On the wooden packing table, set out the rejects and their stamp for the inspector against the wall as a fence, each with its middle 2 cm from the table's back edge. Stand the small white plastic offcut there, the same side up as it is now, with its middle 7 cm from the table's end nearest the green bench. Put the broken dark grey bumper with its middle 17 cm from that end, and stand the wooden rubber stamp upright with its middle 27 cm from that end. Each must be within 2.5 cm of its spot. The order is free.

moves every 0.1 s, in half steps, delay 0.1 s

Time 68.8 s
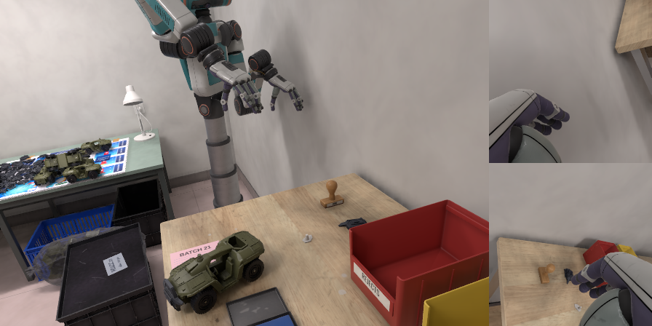C524 R488561481500600500587500451093t515490622i521603619m504605623r487605619l472601598e419458526 L530593581500600500413500549093t515510622i521397619m504395623r487394619l472398598e488602650

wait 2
Ri501500500r500493502l500498501
Ri502500500m501500500r500464501l501481507
Rm502500500r501442485l504457503
Rm502500500r503439464l509440482
Ri501500500r504461461l509451468
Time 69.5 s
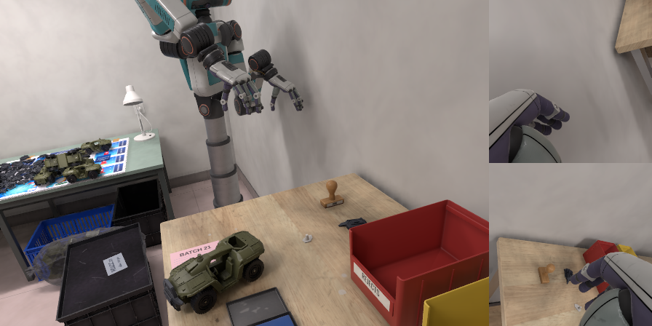C524 R488561481500600500587500451093t515490622i523603619m505605623r487571621l473582605e419458526 L530593581500600500413500549093t515510622i521397619m504395623r487394619l472398598e488602650

Rr503483472l507474470
Rl503492483
Rr500499495
R499498498
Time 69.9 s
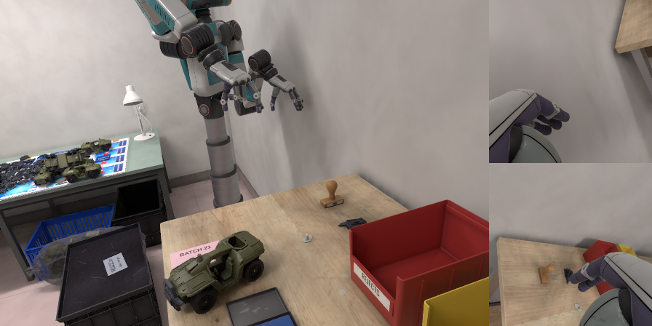C524 R488561481500600500587500451093t515490622i524603619m506605623r491532581l481533573e419458526 L530593581500600500413500549093t515510622i521397619m504395623r487394619l472398598e488602650

R496496493498502497500r500500498l501500499
R492494482498504492500
R486494469497506490500 L498498501
R479492456494508485500
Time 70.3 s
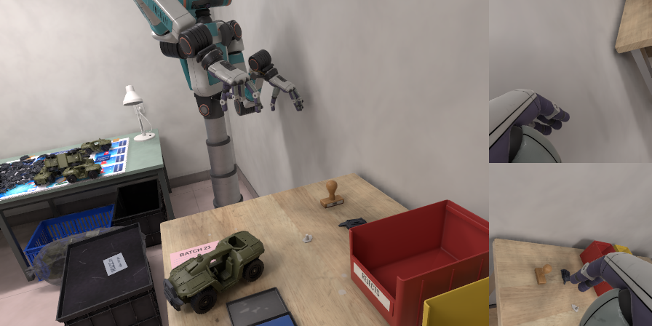C524 R488560479503600499586497450093t515490622i524603619m506605623r491532579l482532571e416459525 L530594581500600500413500549093t515510622i521397619m504395623r487394619l472398598e488602650

R473494446492512482500
R468498440492514479500
R465506435492516479500
R464518433491518477500
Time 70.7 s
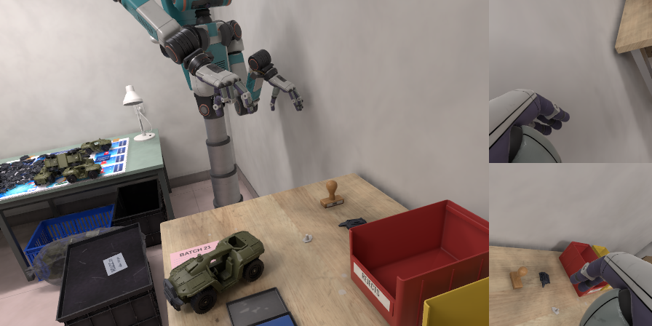C524 R483559467515599493581484443093t515490622i524603619m506605623r491532579l482532571e404467522 L530593581500600500413500549093t515510622i521397619m504395623r487394619l472398598e488602650

R466530437491518477500
R472544440491516480500
R482558446492516482500e459604473
R497572455495516484500e471612473
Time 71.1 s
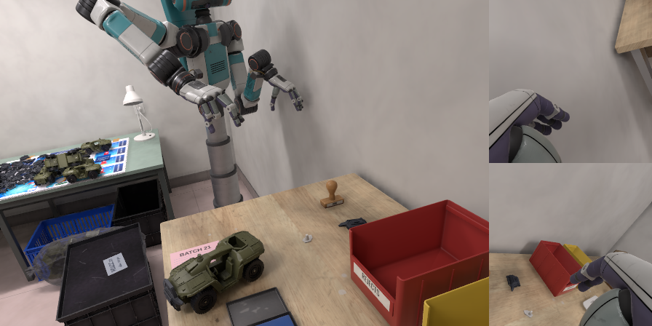C524 R476566452530594484569467435093t515490622i524603619m506605623r491532579l482532571e391484517 L530593581500600500413500549093t515510622i521397619m504395623r487394619l472398598e488602650

R515582466496514486500e489612474
R534586478496510489500e507616473
R557586490496506493500e526610473
R578580503495504496500
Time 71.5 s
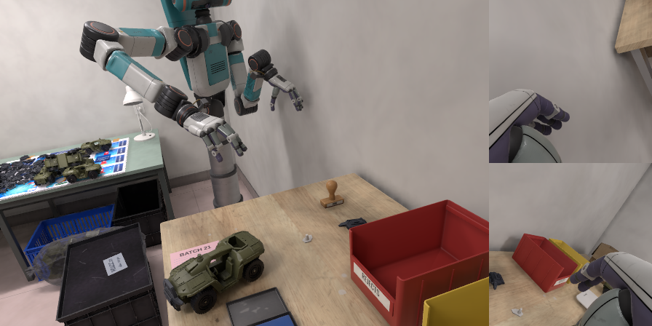C524 R479583444539590478558458430093t515490622i524603619m506605623r491532579l482532571e388510511 L530593581500600500413500549093t515510622i521397619m504395623r487394619l472398598e488601650

R591576514496500498500e556596477
R604562520496498500500e567580480
R613544527492494502500e579568482
R613534531490492503500e578554487
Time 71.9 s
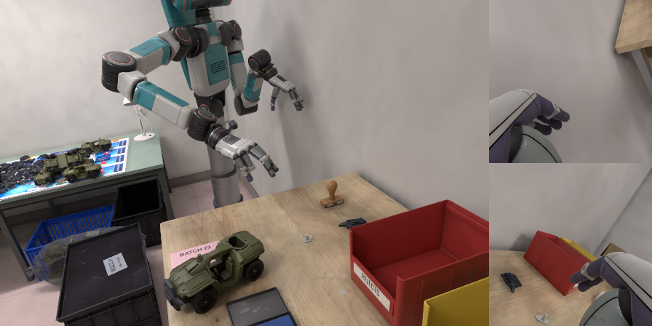C524 R502601447540588476557455431093t515490622i524603619m506605623r491532579l482532571e405534505 L530594581500600500413500549093t515510622i521397619m504395623r487394619l472398598e488602650

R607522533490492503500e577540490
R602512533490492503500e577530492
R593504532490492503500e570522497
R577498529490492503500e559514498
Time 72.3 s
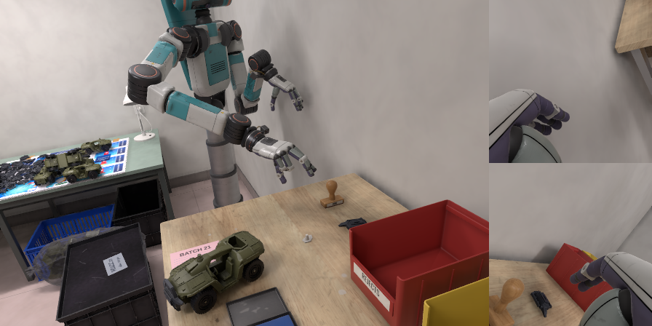C524 R523606453539588472562452438093t515490622i524603619m506605623r491532579l482532571e418541503 L530593581500600500413500549093t515510622i521397619m504395623r487394619l472398598e488602650

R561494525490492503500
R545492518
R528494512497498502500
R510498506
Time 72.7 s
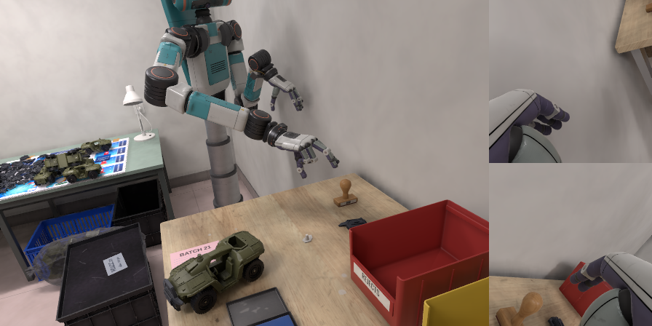C524 R538605458539587469566450444093t515490622i524603619m506605623r491532579l482532571e429543503 L530593581500600500413500549093t515510622i521397619m504395623r487394619l472398598e488601650

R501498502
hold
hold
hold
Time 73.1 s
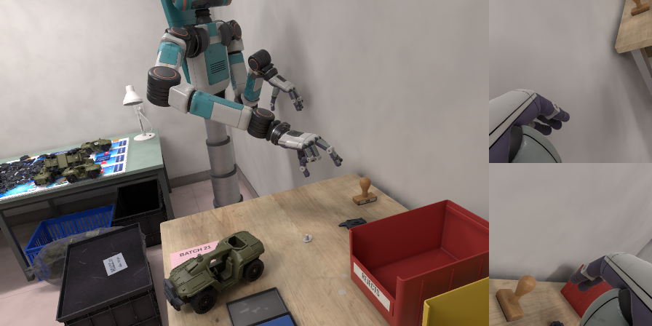C524 R539605459538587468567450445093t515490622i524603619m506605623r491532579l482532571e430543503 L530593581500600500413500549093t515510622i521397619m504395623r487394619l472398598e488601650

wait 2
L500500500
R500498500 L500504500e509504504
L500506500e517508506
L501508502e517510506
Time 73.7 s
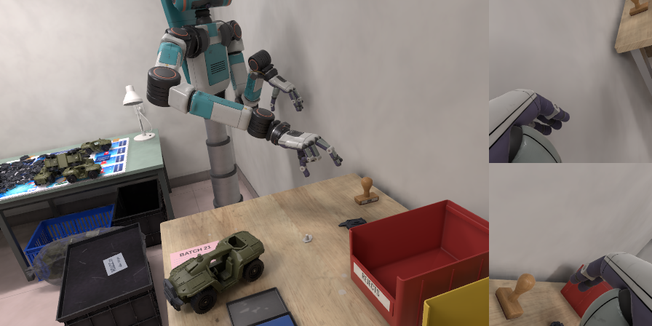C524 R539605459538587468567450445093t515490622i524603619m506605623r491532579l482532571e430543503 L530594581500600500413500549093t515510622i521397619m504395623r487394619l472398598e489602650

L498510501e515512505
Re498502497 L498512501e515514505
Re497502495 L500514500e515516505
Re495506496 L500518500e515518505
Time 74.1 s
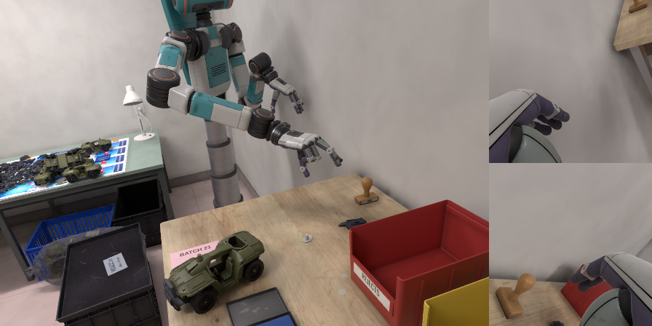C524 R539605458538587468567450445093t515490622i524603619m506605623r491532579l482532571e430544503 L530597581500600500413500549093t515510622i521397619m504395623r487394619l472398598e492604651

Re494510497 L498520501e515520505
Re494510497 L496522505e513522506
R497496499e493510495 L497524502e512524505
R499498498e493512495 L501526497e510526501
